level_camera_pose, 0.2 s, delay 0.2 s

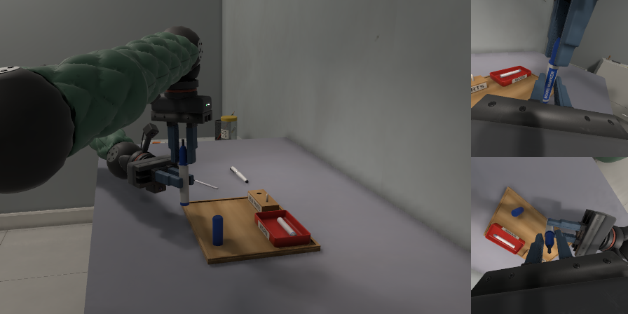R -102 248 923, 2 100 -1, -93 2 35, 25. L -104 299 926, 71 0 -71, -71 0 -71, 18. Camera 411, 0 26 97, 100 -1 0
R474562481502600499407502535025 L474575481571500429429500429018

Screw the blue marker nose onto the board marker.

R474562481502600499407502536000 L474575481571500429429500429000
